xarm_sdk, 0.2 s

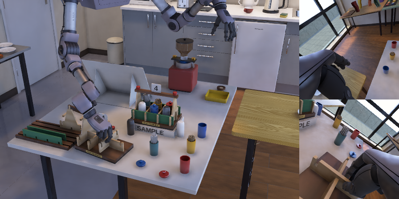R 468 -378 80, 2 4 -100, 94 34 3, 3, tips 15 38 124, 21 56 125, 5 55 125, -12 43 56, -28 41 51. L 573 328 478, -9 -16 -98, -98 16 7, 96, tips 15 12 123, 26 -105 124, 5 -106 125, -16 -106 122, -40 -102 103. Base. Camera 1624 -1128 966, -67 60 -44, 67 74 -1
right.set_servo_cartesian([467.8, -378.2, 79.7, 178.1, -2.1, 110.0])
right.set_gripper_position(23)
right.move_thumb(15.3, 38.0, 124.1)
right.move_index(21.2, 55.9, 124.8)
right.move_middle(5.0, 55.3, 125.0)
right.move_ring(-11.8, 43.1, 55.5)
right.move_little(-27.8, 40.5, 50.9)
left.set_servo_cartesian([572.8, 328.0, 477.5, 176.2, -9.7, -98.7])
left.set_gripper_position(850)
left.move_thumb(15.0, 12.0, 123.1)
left.move_index(25.9, -105.5, 124.4)
left.move_middle(5.0, -106.2, 125.3)
left.move_ring(-16.1, -106.3, 121.7)
left.move_little(-39.7, -102.0, 103.2)
base.move(0.0, 0.0, 0.0)

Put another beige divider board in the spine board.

right.set_servo_cartesian([467.8, -378.2, 70.6, 178.2, -1.9, 110.0])
right.set_gripper_position(0)
right.move_thumb(17.7, 57.3, 116.7)
right.move_index(20.2, 45.2, 120.4)
right.move_middle(5.0, 45.9, 120.3)
right.move_ring(-11.7, 43.1, 55.5)
right.move_little(-27.6, 40.6, 50.9)
left.set_servo_cartesian([572.8, 327.9, 477.5, 176.2, -9.7, -98.7])
base.move(0.1, 0.1, 0.0)
